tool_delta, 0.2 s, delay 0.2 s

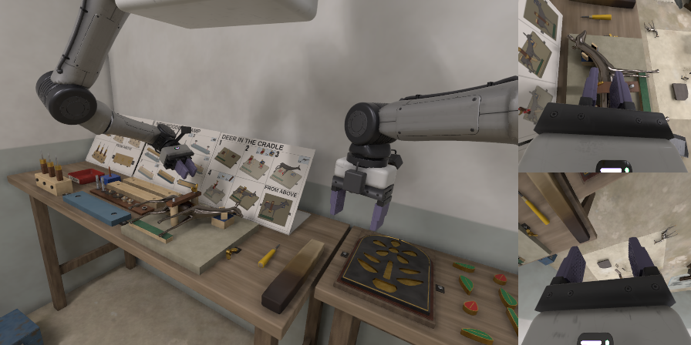R 201 226 472, 0 100 0, 72 0 -69, 70. L -215 286 844, 66 51 -55, -65 2 -76, 22. Base. Camera 467, 2 31 95, 100 -6 0

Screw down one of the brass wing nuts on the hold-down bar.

R500500500 L507502501470457529500 B500500500
